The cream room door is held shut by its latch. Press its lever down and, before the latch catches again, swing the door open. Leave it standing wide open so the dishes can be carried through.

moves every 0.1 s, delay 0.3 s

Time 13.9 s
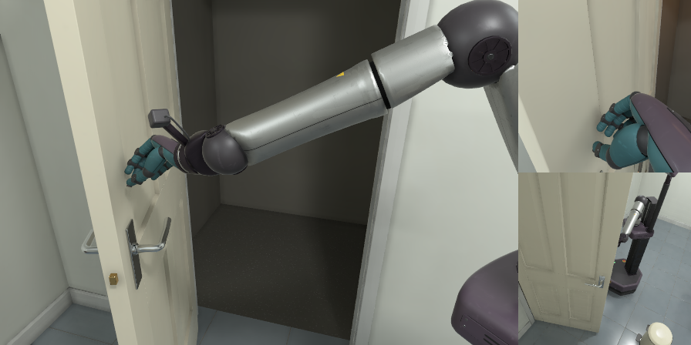C524 R434572406423564500475470592014t515532625i521561625m504561625r488562622l472564609e559513364

R455501504502492509500
R459501505502492509500
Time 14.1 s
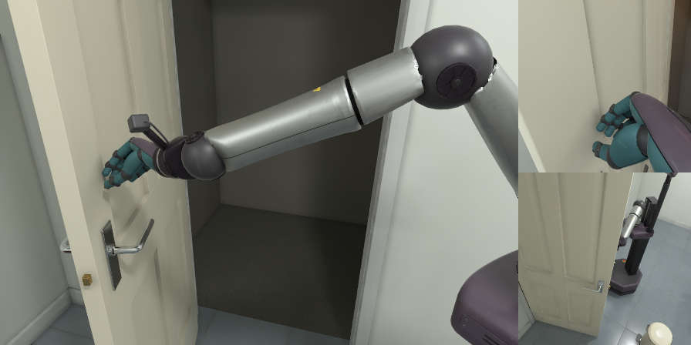C524 R426572405421562498472468591014t515532625i521561626m504561625r488562622l472564609e556517365

R465500505502493508500
R472500504502494507500
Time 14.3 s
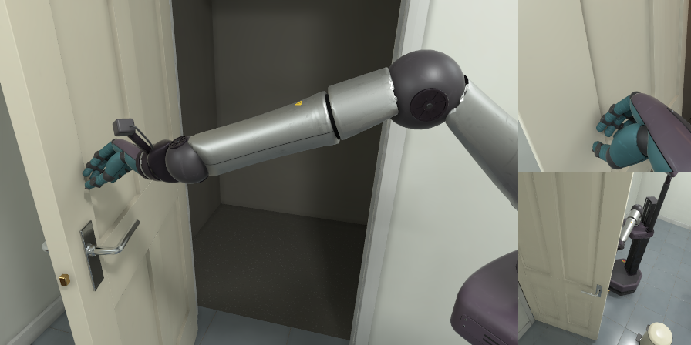C524 R418573405419558494469466589014t515532625i521561626m504561625r488562622l472564609e551524367

R483499503
hold
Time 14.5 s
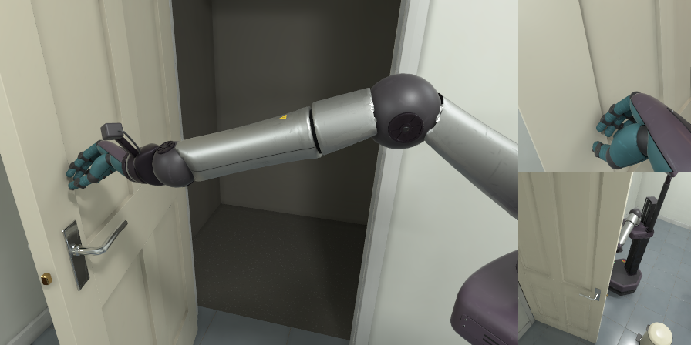C524 R408573406416553490466463587014t515532625i521561626m504561625r488562622l472564609e545536370

hold
R502498501500500501500
